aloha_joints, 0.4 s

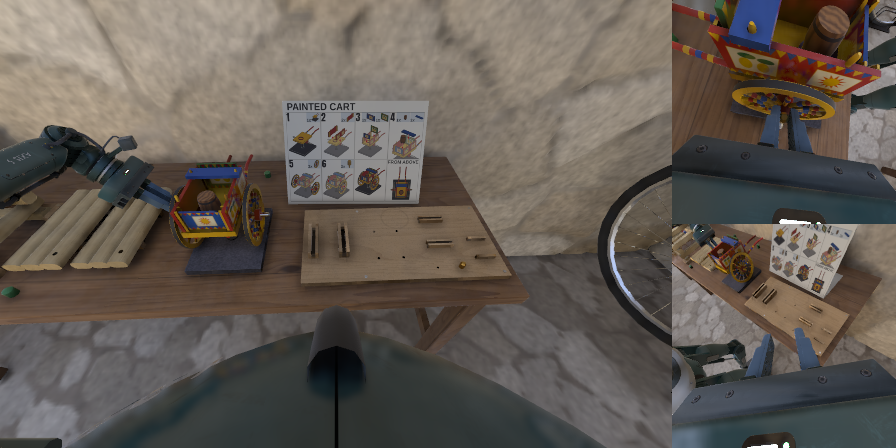R joints 67 120 -55 118 -34 64 -54, 325 -392 375, 50 58 -64, 76 -65 1, 30. L joints 79 50 -93 39 -46 86 -105, 549 396 126, 3 -64 -77, -100 -4 0, 12. Torso joints 415. Base. Head 0 48. Camera 108 0 545, 67 0 -74, 0 -100 0
[1.373, 0.874, -1.619, 0.686, -0.803, 1.496, -1.829, 0.11, 1.175, 2.099, -0.958, 2.054, -0.594, 1.124, -0.949, 0.27, 0.415, 0.000, 0.000, 0.000, 0.001, 0.837]

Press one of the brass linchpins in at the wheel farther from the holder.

[1.357, 0.867, -1.617, 0.678, -0.801, 1.486, -1.839, 0.00, 1.175, 2.099, -0.958, 2.054, -0.594, 1.124, -0.949, 0.27, 0.415, 0.000, 0.000, 0.000, 0.002, 0.837]
